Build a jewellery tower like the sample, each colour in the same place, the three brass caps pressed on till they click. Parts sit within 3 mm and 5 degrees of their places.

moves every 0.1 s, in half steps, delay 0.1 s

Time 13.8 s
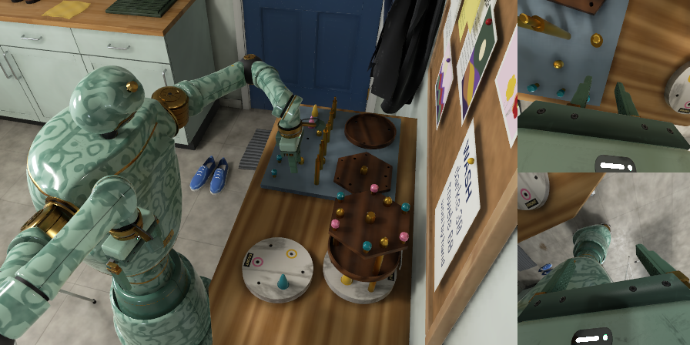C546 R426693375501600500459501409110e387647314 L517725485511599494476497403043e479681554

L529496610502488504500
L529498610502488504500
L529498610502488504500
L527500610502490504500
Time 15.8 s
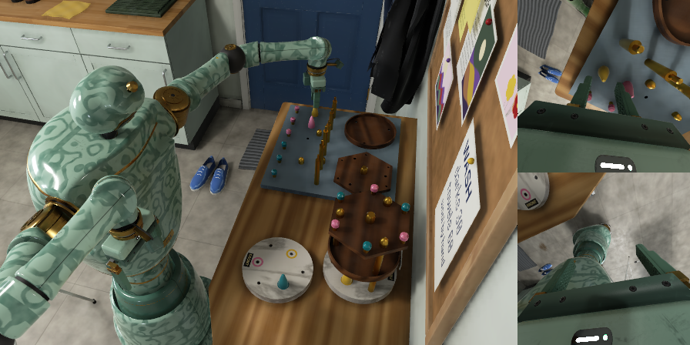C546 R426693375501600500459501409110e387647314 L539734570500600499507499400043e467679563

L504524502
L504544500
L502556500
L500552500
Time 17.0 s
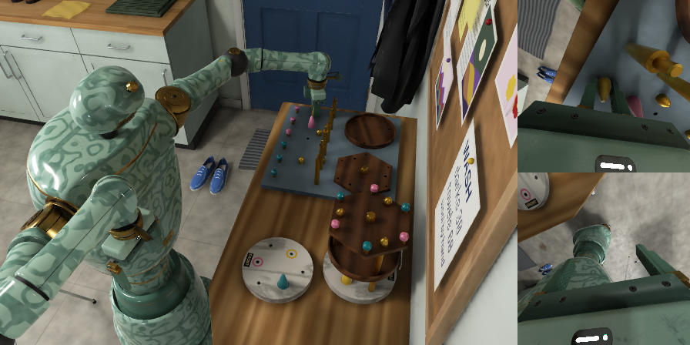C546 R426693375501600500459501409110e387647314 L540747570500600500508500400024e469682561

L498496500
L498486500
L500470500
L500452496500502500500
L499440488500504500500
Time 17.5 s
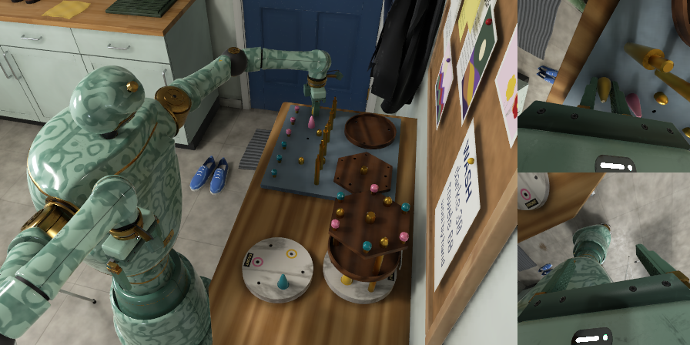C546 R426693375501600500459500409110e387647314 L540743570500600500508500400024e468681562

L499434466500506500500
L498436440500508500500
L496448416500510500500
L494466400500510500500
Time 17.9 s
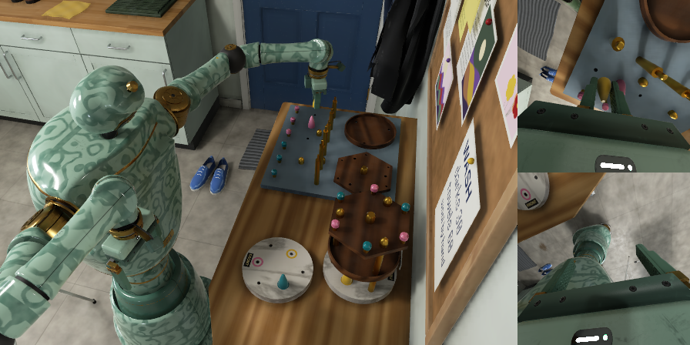C546 R426693375501600500459500409110e387647314 L540730561501600501503500400024e467679562

L490482392500510502500
L487492391498510502500
L483500389498510500500
L479504389498510500500e521502488
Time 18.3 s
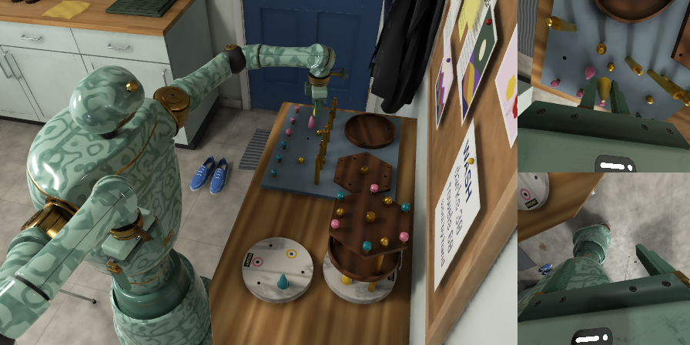C546 R426693375501600500459500409110e387647314 L538726541501600501496501400024e469679561

L477506390498510500500e525500484
L477508390498510500500
L474512392498510502500
L472512394498510502500
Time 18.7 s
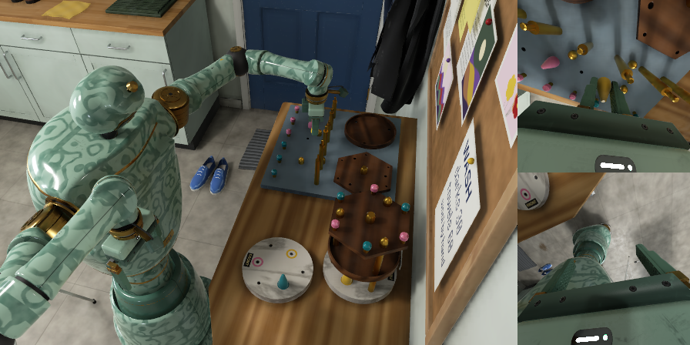C546 R426693375501600500459500409110e387647314 L534727519501600501489501401024e473680558

L472512394500510500500
L474510394500510500500
L474508392498510500500
L476508392498510500500
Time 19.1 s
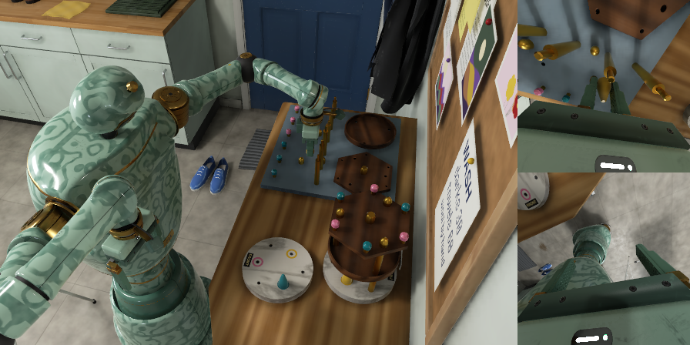C546 R426693375501600500459500409110e387647314 L527730493500600501481501402024e484683548

L476508394498508500500
L478508394498508500500
L478508394500510500500
L478508392500510500500
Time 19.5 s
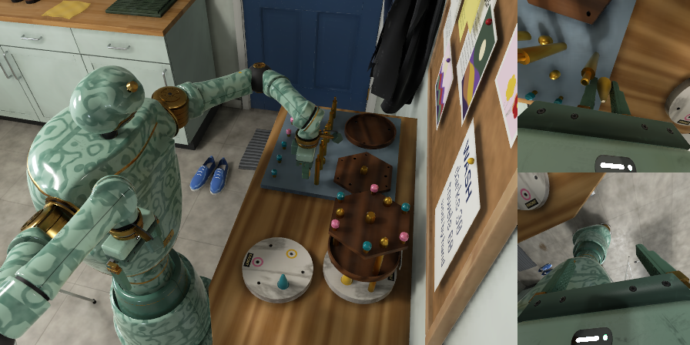C546 R426693375501600500459500409110e387647314 L522732471500600500475500403024e494685534

L476508394498510500500
L476508394498510500500
L476510394498510500500
L478510394498510500500
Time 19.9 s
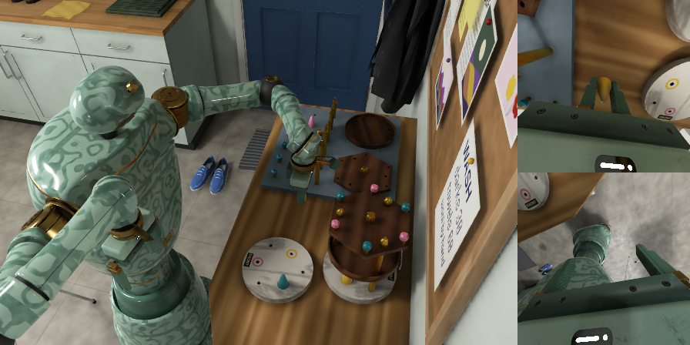C546 R426693375501600500459500409110e387647314 L517734448500600501468501405024e501686515

L476512394498510500500
L474514396500510498500
L474514402500510498500
L476514414498508500500e496518418
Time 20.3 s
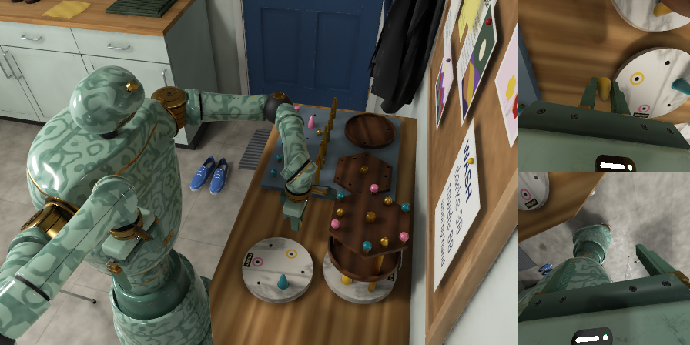C546 R426693375501600500459500409110e387647314 L512737426500600501461501408024e504688495

L482514435498506500500
L488512461498506500500
L494506480
hold
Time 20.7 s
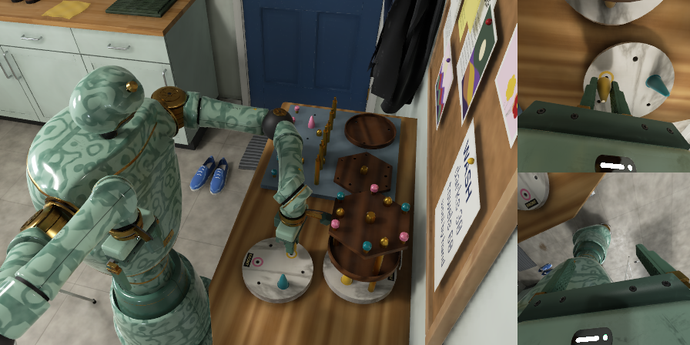C546 R426693375501600500459500409110e387647314 L509740414500600500457500410024e502690485

hold
hold
hold
L500500502
L500500504
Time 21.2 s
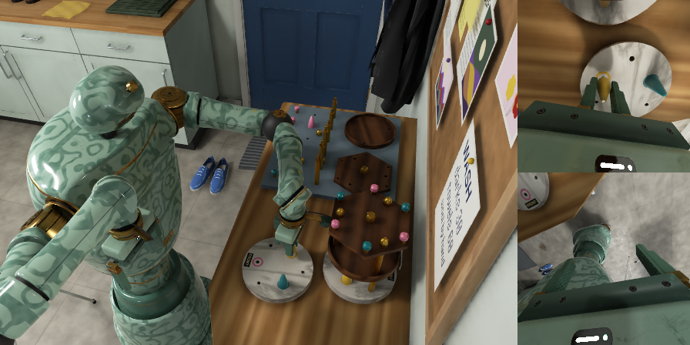C546 R426693375501600500459501409110e387647314 L509740414500600500456500410024e502690486

hold
hold
L498498500
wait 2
L500506500
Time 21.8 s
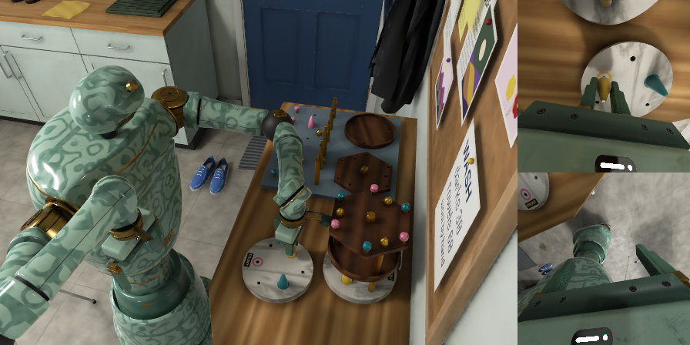C546 R426693375501600500459501409110e387647314 L509740414500600500456500410024e503690486

L500514500
L498518500
L498516500
L498514500
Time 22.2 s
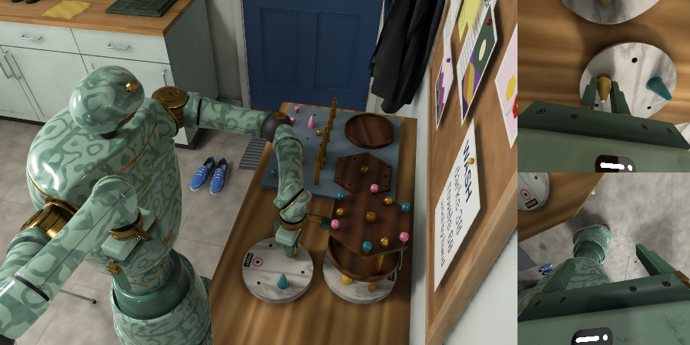C546 R426693375501600500459501409110e387647314 L509743414500600500457500410024e502692486

L498514500
hold
hold
hold
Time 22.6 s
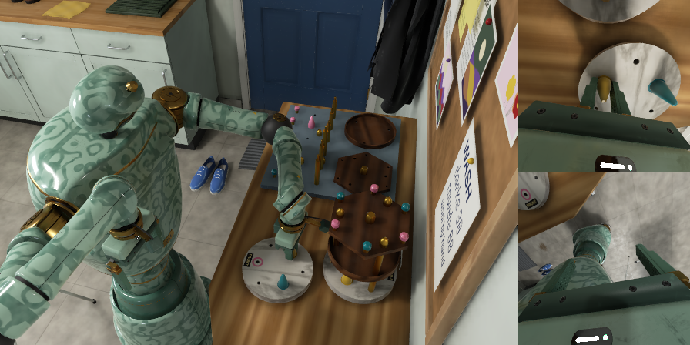C546 R426693375501600500459501409110e387647314 L509745414500600500456500410024e502694486

L500500500502500500518
hold
hold
hold
L498488502
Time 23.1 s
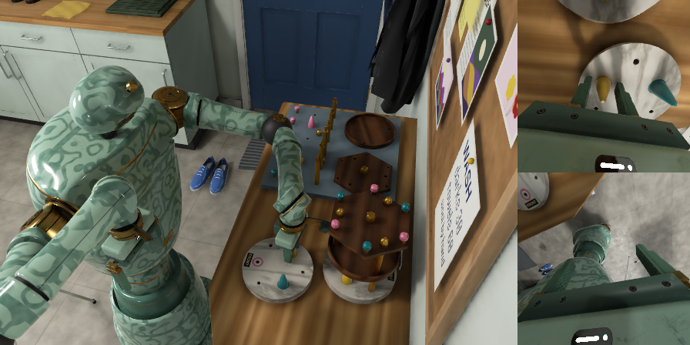C546 R426693375501600500459501409110e387647314 L509745414500600501456501410042e502693485

L496466502498498498500
L491440509498498496500
L482418522498498496500
L480412544498496496500
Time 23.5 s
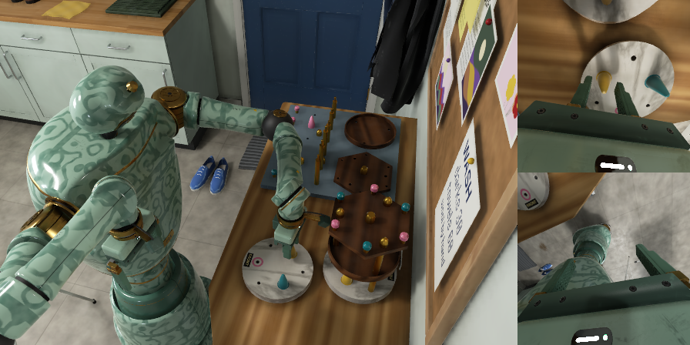C546 R426693375501600500459501409110e387647314 L508737415502600500457501410042e503686488

L487422570500496496500e507448570
L497440591500496496500e500464588
L506458604500496496500e493476599
L512472607500496496500e484486608
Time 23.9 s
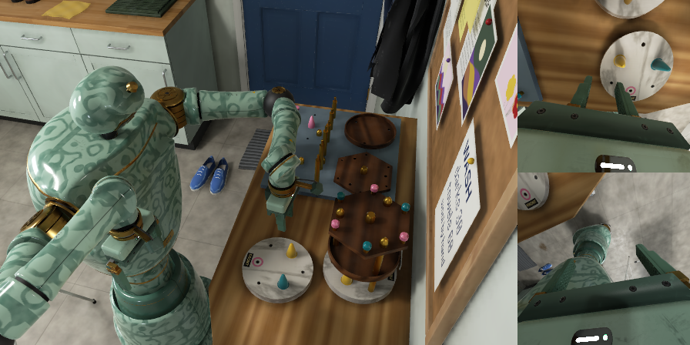C546 R426693375501600500459501409110e387648314 L506722430505600498460501408042e504677506

L517484611500498496500e476496607
L519492611500498496500e468504608
L519498613500496496500
L521502613500496496500
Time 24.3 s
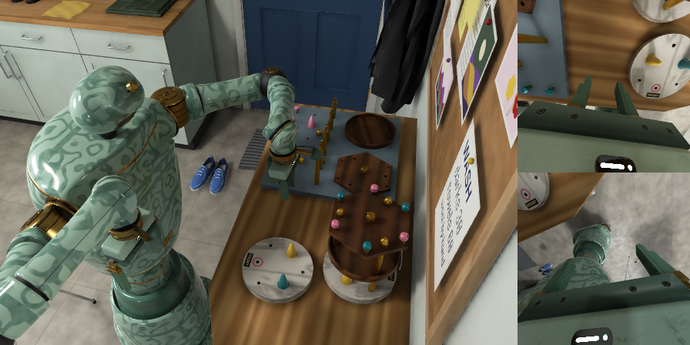C546 R426693375501600500459501409110e387648314 L509719453509600497462501408042e497678528

L521504613500496496500
L521506613500496496500
L521506611499496494500
L519508611499496494500
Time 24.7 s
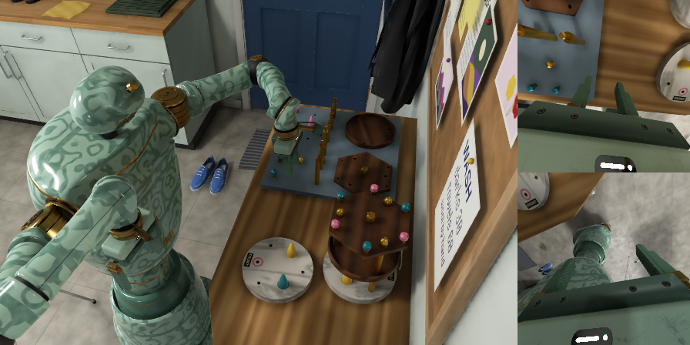C546 R426693375501600500459501409110e387647314 L513720473512599496464500407042e488679544

L521510611500496496500
L523510610500496496500
L526510608500496496500
L528512608499498494500
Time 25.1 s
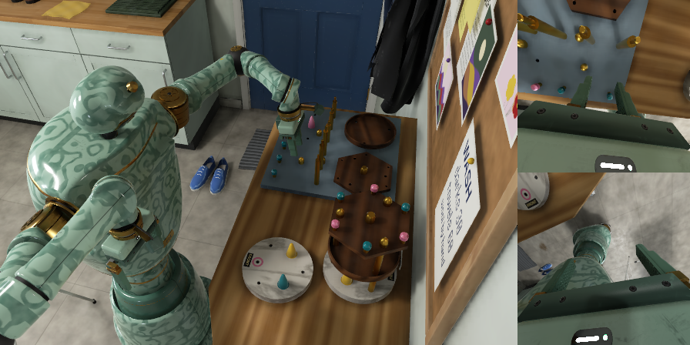C546 R426693375501600500459501409110e387647314 L518722499515599495467500406042e468678562

L528514608499498494500
L530516608499496494500
L530516606500496496500
L532516603500496496500
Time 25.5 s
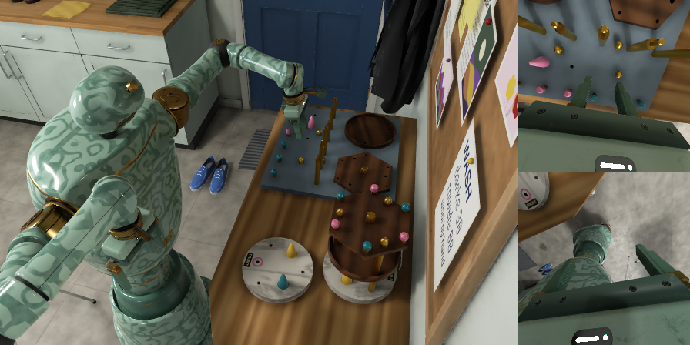C546 R426693375501600500459501409110e387647314 L525725522519598494469500405042e455675568

L534518601497496494500
L534520599497496494500
L531520593499498494500
L525520576500498496500e496508502
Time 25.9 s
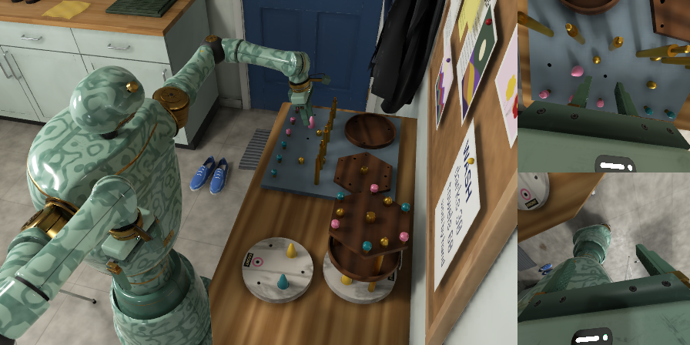C546 R426693375501600500459501409110e387647314 L532730543523597493472499404042e451674570

L519516552500498496500
L513510527500498496500
L505504510
hold
